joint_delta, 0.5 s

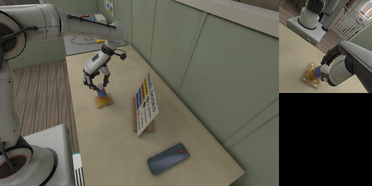R joints -31 22 91 -26 124 165, 411 262 130, 0 -2 -100, -100 -1 0, 28, tips 16 40 176, 33 86 177, 9 93 178, -15 61 79, -31 60 72. Torso joints 473. Base. Camera 368 -295 625, 32 61 -72, 90 -44 4

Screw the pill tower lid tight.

R503497500508499499503t500499500i501502500m500501500r500501500l501500500 B500500500
